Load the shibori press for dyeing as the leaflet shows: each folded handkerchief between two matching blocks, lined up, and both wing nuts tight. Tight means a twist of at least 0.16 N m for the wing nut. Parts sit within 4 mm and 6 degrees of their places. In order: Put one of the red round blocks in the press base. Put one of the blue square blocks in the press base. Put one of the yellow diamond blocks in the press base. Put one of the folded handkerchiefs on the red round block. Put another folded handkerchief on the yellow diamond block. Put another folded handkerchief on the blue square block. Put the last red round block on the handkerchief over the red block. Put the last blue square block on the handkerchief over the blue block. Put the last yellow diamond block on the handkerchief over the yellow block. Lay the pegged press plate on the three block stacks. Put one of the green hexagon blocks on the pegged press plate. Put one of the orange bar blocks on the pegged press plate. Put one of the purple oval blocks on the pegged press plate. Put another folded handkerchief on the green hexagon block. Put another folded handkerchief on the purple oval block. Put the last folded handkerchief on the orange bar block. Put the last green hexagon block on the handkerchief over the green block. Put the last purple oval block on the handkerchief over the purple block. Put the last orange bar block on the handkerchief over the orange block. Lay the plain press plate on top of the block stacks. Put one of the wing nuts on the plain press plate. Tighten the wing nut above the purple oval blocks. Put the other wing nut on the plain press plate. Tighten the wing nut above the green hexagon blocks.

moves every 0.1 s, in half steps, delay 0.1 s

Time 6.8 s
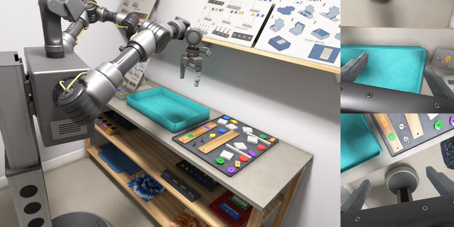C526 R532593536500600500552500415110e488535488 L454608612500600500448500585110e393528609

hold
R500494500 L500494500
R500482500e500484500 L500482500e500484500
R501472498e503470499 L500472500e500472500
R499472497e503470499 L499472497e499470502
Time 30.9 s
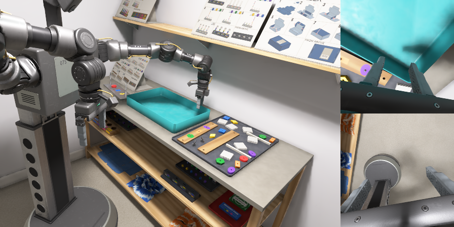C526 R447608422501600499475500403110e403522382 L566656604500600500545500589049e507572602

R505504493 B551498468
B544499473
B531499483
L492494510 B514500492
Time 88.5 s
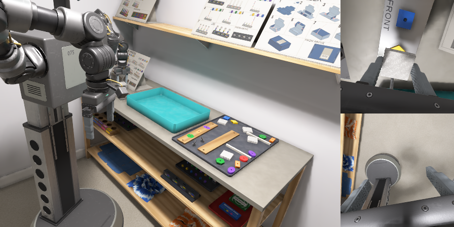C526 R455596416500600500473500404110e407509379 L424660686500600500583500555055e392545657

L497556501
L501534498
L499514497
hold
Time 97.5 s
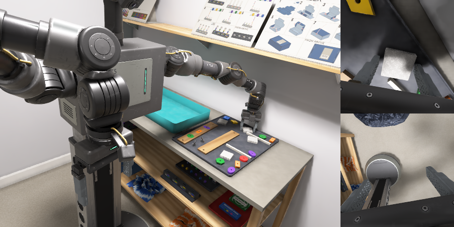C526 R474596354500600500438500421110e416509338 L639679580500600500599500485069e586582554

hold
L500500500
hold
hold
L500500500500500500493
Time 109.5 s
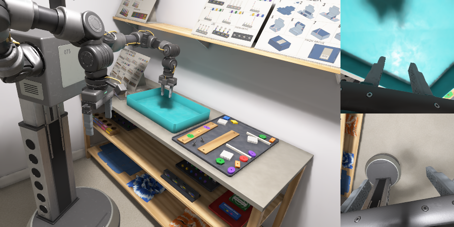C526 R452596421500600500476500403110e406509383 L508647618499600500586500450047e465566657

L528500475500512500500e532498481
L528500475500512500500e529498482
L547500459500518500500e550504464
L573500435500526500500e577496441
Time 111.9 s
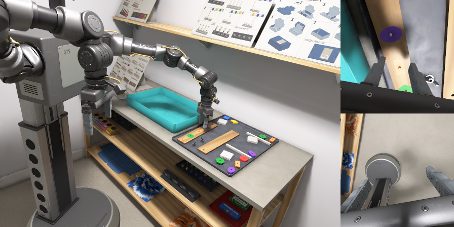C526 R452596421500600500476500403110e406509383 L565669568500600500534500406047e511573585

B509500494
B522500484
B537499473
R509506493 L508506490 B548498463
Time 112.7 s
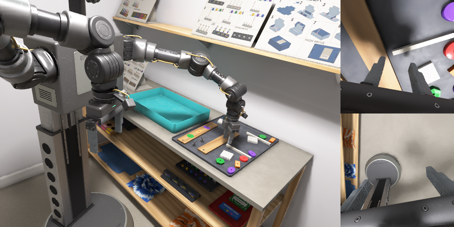C526 R464597398500600500462500408110e411509369 L597669526500600500519500402047e543573556

B539499472
L497498503 B526499482
R498498506 L498498506 B511500492
hold
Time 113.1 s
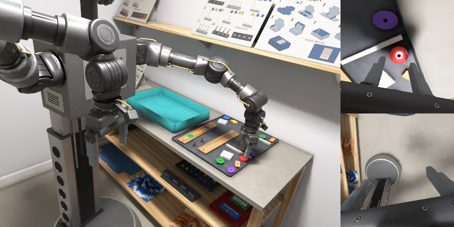C526 R468597385500600500455500411110e413509360 L610670503499600500512500401047e561573533

R492494510
hold
hold
hold
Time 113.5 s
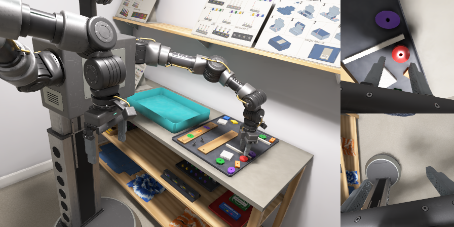C526 R467596387500600500455500411110e414509360 L609669505500600499512499401047e562573533

hold
hold
hold
hold
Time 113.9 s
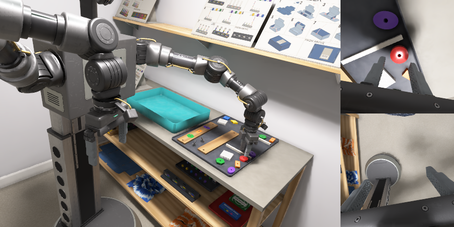C526 R467596387500600500455500411110e414509360 L610669504500600500512500401047e562573533

hold
L504514495500502500500
L505526493
L502536494
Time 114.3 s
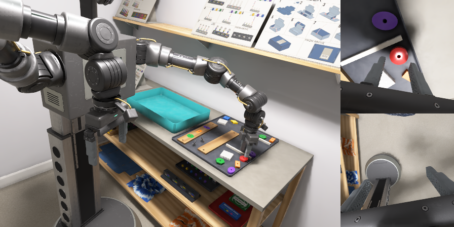C526 R467596387500600500455500411110e414509360 L610671504500600500511500401047e562574532

L501538498501502498500
L502534501
L501522498500500500500
L500510500
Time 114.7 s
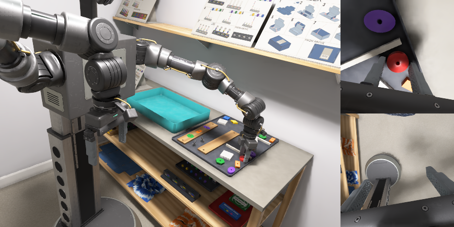C526 R467596387500600500455500411110e414509360 L611678503500600500510500401047e560580528

hold
hold
L500500500500500500488
hold
hold
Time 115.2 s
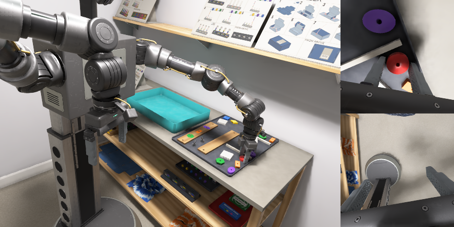C526 R467596387500600500455500411110e414509360 L611679503500600500511500401047e559582527

hold
hold
L500500500500500500493
L500500500500500500504
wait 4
L498480499
L497458503
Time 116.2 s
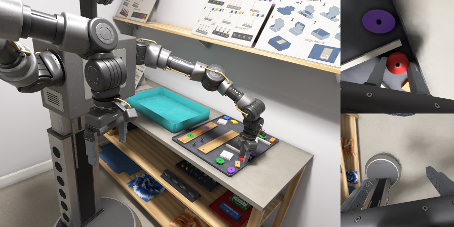C526 R467596387500600500455500411110e414509360 L611679503500600500511500401041e559582526

L484440524
L465434548500498500500
L447440575500490500500
L434454596499482502500
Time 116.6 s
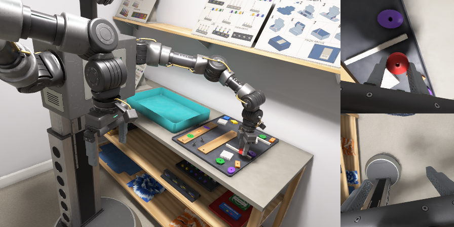C526 R467596386500600500455500411110e414509360 L607668508501600500511500401041e563571541

L426464604499476502500
L424468605499474502500e468474638
L425470603501470503500e461478625
L425470603501468503500e448486619
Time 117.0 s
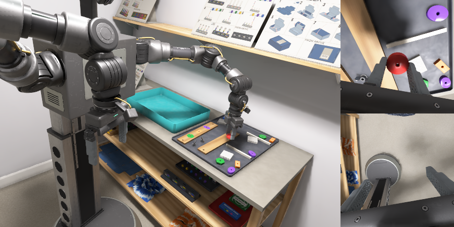C526 R467596387500600500455500411110e414509360 L593659528501600500526499404041e559564572

L426470604499466502500e442492619
L426468605499464502500
L426472605501462503500
L424474605501460503500
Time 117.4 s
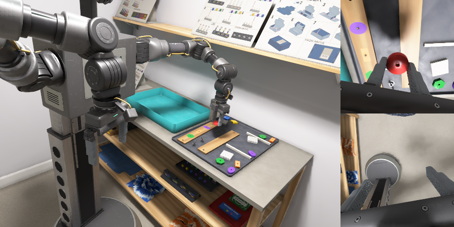C526 R467596387500600500455500411110e414508359 L578653550501600500549499413041e546562597

L424474605499458502500
L424478605500458500500e397516591
L424488605502458501500e393520579
L424496605501458503500e391508569
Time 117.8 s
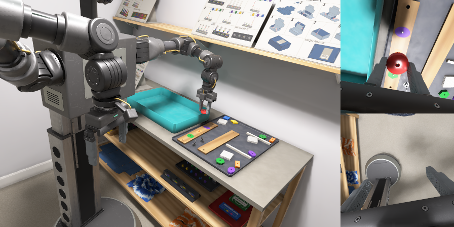C526 R467596387500600500455500411110e414509360 L562647573501600499573499431041e526564619

Re502496501 L426498604499458502500e388482560
Re501498503 L423500607499456502500e385454552
L423500607502458501500e391434539
L426498605502458501500e398422527
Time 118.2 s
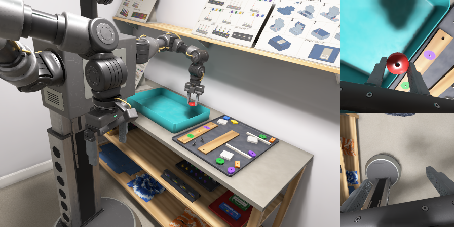C526 R467596387500600500455500411110e414509360 L546647595500600499591500458041e502561632

L426496604500460500500e402438516
L428498604501460498500e397462513
L426500604501462498500e401480509
L423500607500464500500e405484504
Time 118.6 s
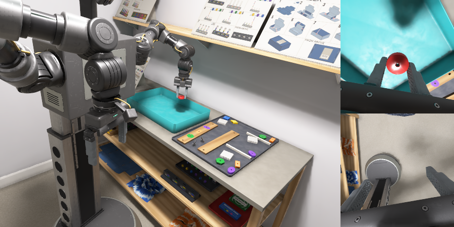C526 R467596387500600500455500411110e414509360 L530647618500600500599500487041e480548636

L423500607500466500500e414486499
L424500605500466500500e428494496
L425500603502470501500e435496495
L426500604502472501500
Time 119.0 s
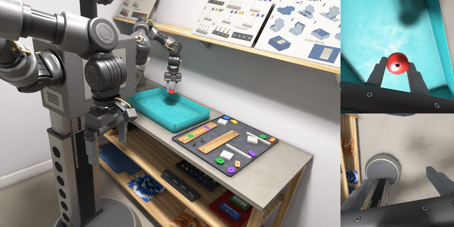C526 R467596387500600500455500411110e414509360 L514647640500600500599500513041e462545637

L425500607500474500500
L426498604500478500500
L429498598502486501500
L436498590
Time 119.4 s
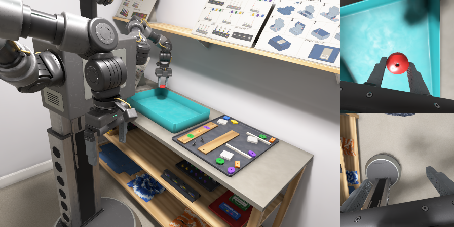C526 R467596387500600500455500411110e414509360 L498647663500600499595500531041e453545636

L452500569
L468500545
L485500520
hold
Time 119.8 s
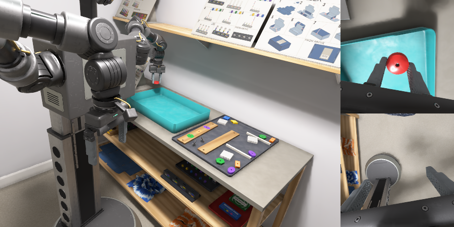C526 R467596387500600500455500411110e414509360 L488647678500600500594500533041e454546636

hold
hold
hold
L499500502 B499500501
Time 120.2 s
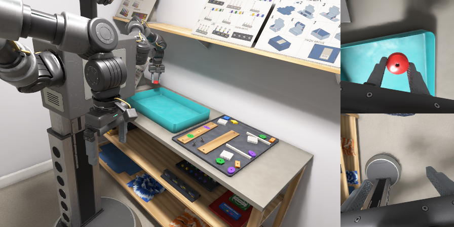C526 R467596387500600500455500411110e414509360 L487647679500600500594500533041e454546636

B492500506
B479500516
B465499527
R490494509 L489502506 B453498537
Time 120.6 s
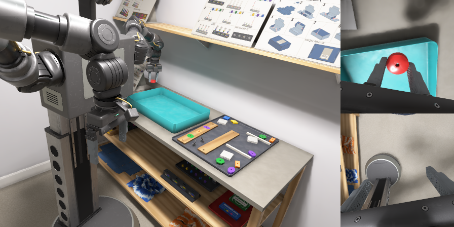C526 R467597390500600500458500409110e413509362 L479646683499600501593501536041e448546639

B445498542
L492502503 B441498544
B441498544
B447498540
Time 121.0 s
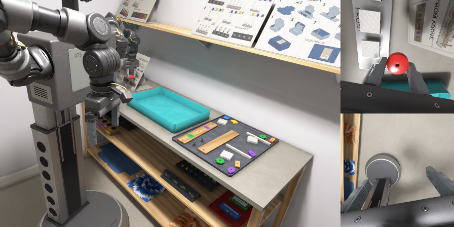C526 R458596411500600500469500405110e410509374 L432647703500600500588500548041e412546653

L503496497 B455498533
B466499525
L505498498 B481499513
R506504496 L510498496
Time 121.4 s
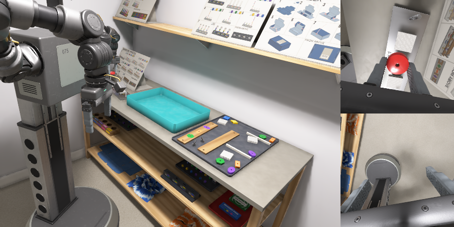C526 R451596425501600500478500402110e407509385 L398647713501600500583500555041e379546662

hold
hold
R501500498
hold
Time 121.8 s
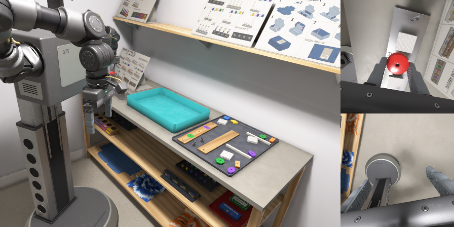C526 R452597424500600500478500402110e406509385 L400646712500600500583500555041e377546662

hold
hold
hold
hold
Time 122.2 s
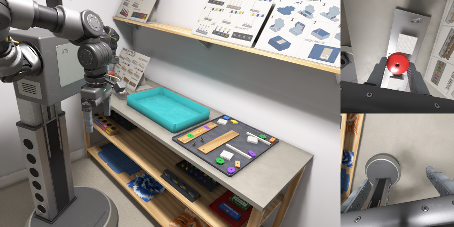C526 R451596424500600500478500402110e406509385 L399647712500600500583500555041e377546662

hold
L501518507
L505538515
L512564524
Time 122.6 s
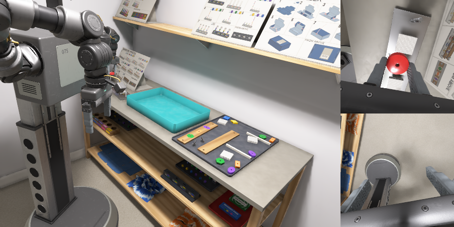C526 R451596424500600500478500402110e406509385 L399649713500600500583500555041e378547663

L514580530
L512582524
L505570515
L501550507
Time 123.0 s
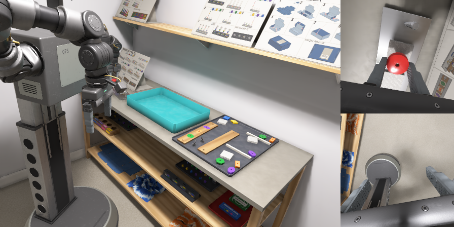C526 R451596424500600500478500402110e406509385 L402665718500600500583500555041e385560667

L500530500
L501514498
hold
hold
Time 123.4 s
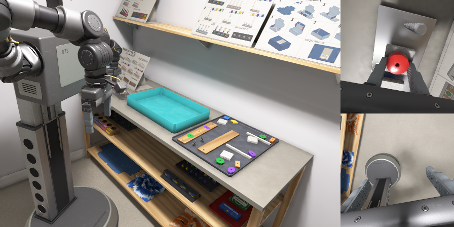C526 R451596424500600500478500402110e406509385 L402671718500600500583500555041e388566668

hold
hold
L500500500500500500511
hold
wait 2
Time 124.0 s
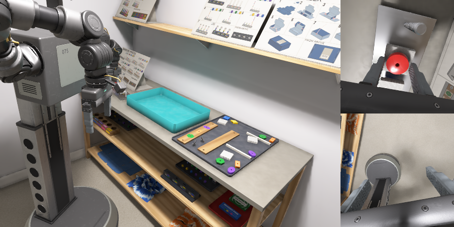C526 R451596424500600500478500402110e406509385 L402671718500600500583500555052e388566668

L498490499
L498472499
L502446496
L507420488
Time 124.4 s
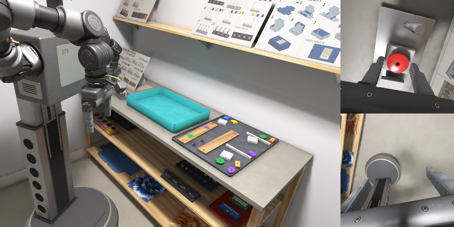C526 R451596424500600500478500402110e406509385 L402669719500600500583500555052e387564667

L513414475500504500500
L520424463498512499500
L530454443498524499509
L542488425498534499500
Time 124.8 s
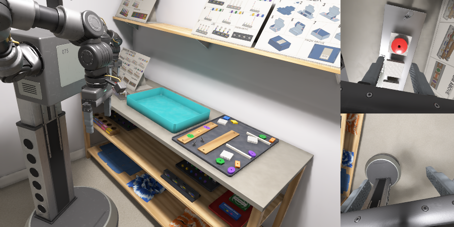C526 R451596424500600500478500402110e406509385 L404652714500600500585500552052e382550665

L551514415500538500500e479490489
L551532415500536500500e486510496
L543532429498524499500
L528524449498512499500
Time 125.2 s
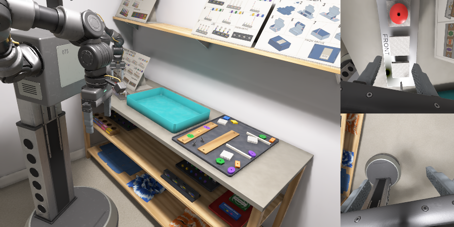C526 R451596424500600500478500402110e406509385 L414653697500600501596500529061e378546663

L517516470
hold
hold
hold
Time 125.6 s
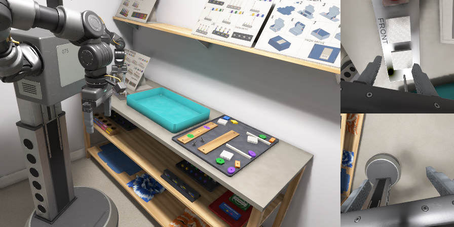C526 R451596424500600500478500402110e406509385 L418657690500600500597500523061e378548663

hold
hold
B502500498
B510500493
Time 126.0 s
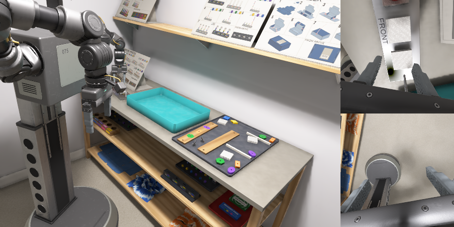C526 R451596424500600500478500402110e406509385 L418657690500600500597500523061e378548663

B521500486
L507498494 B532500483
B542500480
L508498497 B551500473
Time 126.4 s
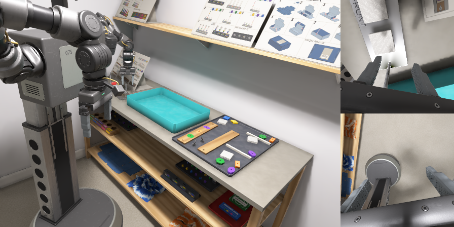C526 R454596416501600500472500404110e406509380 L438657682500600500599500517061e394548660

B558499465
B562499461
R497500497 B566499457
L502498496 B566499457
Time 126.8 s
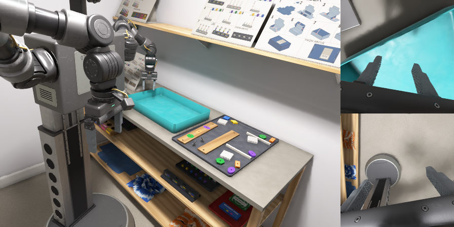C526 R464596396500600500461500408110e412509368 L481657663500600500600500505061e432548647

B565499455
B562499455
B556499459
B550499463
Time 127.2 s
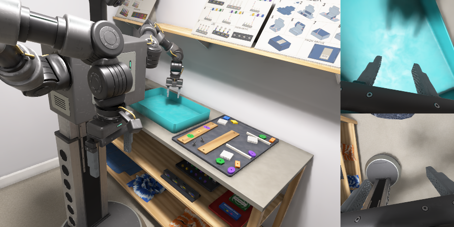C526 R473596374500600500449500414110e416509353 L525657636500600500600500492061e473548626

B541500469
B531500476
R496498505 B521500483
R498498506 L493500506 B510501491
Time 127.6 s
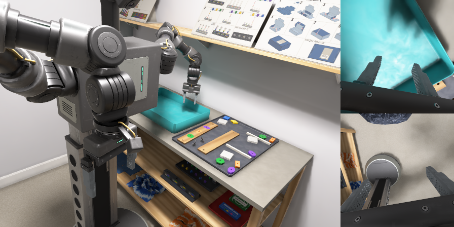C526 R475597359500600500442500419110e418509342 L549657617499600500599501484061e500548610

hold
hold
hold
hold
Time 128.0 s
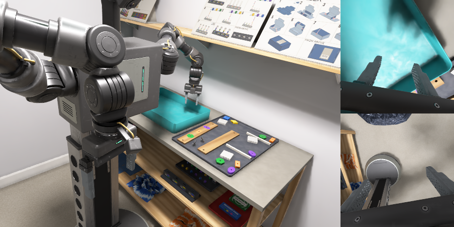C526 R475596359500600500441500419110e418509341 L550657616500600500599500483061e503548607

L503500497
hold
hold
hold
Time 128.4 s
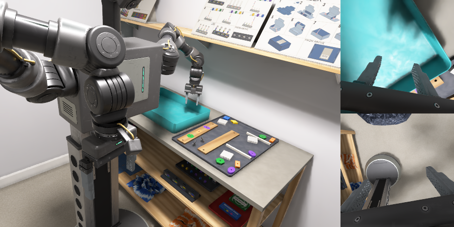C526 R475596359500600500441500419110e418509341 L550657616500600500599500483061e503548607

hold
hold
L501480498 B500500500
L501460498
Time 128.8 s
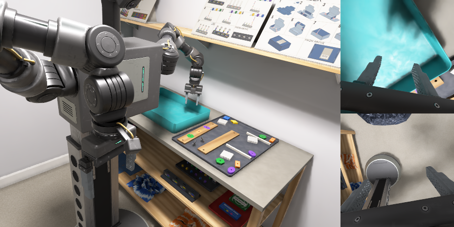C526 R475596359500600500441500419110e418509341 L550656616500600500599500483061e503548607

L505450489
L511454474
L527472451
L546490431
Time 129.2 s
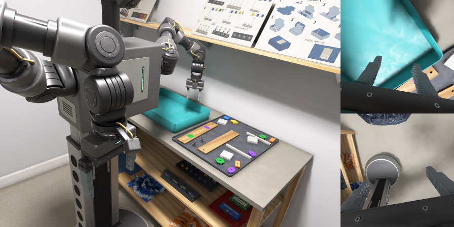C526 R475596359500600500441500419110e418509341 L552647612500600500599500483061e502541606

L564504414e558516501
L572512406
L572530405
L571548413
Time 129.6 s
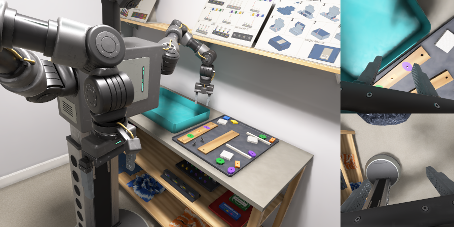C526 R475596359500600500441500419110e418509341 L565648594500600500599500483061e514543606

L576560437
L580564469
L579564507e580546475
L573558539e561536478
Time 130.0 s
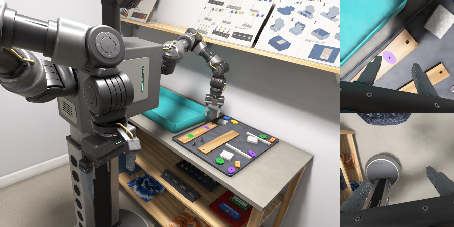C526 R475596359500600500441500419110e418509341 L581661582499600500599501483061e535552602

L574542566501498498500e555526477
L578524583e557522472
L582508589e561522467
L581502590
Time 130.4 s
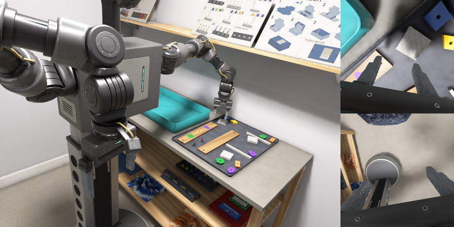C526 R475596359500600500441500419110e418508341 L598669597500600500599500484061e549559596

L567498589
L545498584
L513498566
L489498543
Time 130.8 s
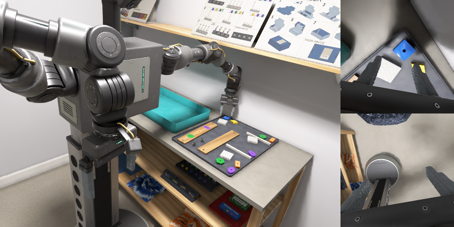C526 R475596359500600500441500419110e418509341 L611669614500600500599500484061e562565586

L484496522
hold
L497500501
hold
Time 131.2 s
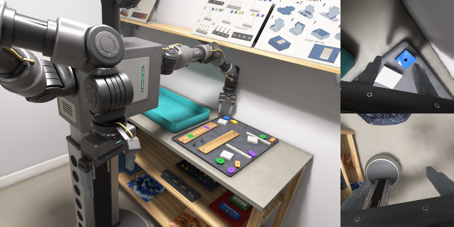C526 R475596359500600500441500419110e418509341 L608669618500600500599500484061e562565586

L499500502
hold
hold
hold
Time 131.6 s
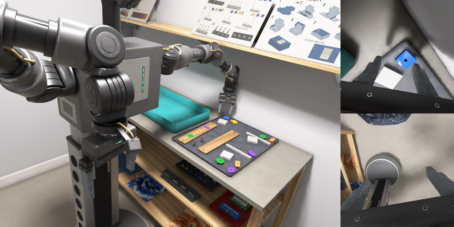C526 R475596359500600500441500419110e418509341 L608669618500600500599500484061e562565586

L492512499499500497500
L486526498499500493500
L490534498499500491500
L496534498499500493500
